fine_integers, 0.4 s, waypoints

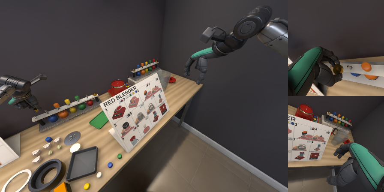R 497 -217 367, -1 1 -100, 97 26 -1, 63, tips 15 7 125, 24 85 125, 6 85 125, -10 40 66, -22 39 59. L 498 620 167, 1 -1 -100, -29 -96 1, 23, tips 15 -27 124, 23 -66 125, 6 -65 125, -10 -42 56, -22 -41 51. Base. Head 0 36. Camera 110 0 571, 78 0 -63, 0 -100 0
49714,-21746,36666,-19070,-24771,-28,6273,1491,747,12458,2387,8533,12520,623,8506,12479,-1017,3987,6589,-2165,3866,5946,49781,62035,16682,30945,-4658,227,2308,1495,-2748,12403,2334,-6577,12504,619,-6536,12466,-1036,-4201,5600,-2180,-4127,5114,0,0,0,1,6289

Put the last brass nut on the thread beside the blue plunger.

49695,-21778,36663,-19071,-24772,-26,6285,1501,718,12456,2386,8507,12520,625,8523,12482,-1023,3990,6588,-2140,3860,5947,48417,66340,15020,31331,-1510,190,804,1621,-4112,12000,2238,-5903,12328,610,-5940,12264,-1058,-4227,5567,-2125,-4089,5133,-4,2,3,-26,6261
